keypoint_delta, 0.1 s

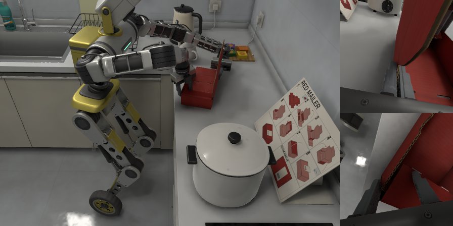R 94 823 1153, 16 98 9, 83 -18 53, 55. L 279 842 1313, -26 27 -93, -96 0 27, 2. Base. Camera 896, 1 64 77, 100 -2 0

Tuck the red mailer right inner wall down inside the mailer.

R510501500506500505498500499 L499507499503500499494501501 B500500500
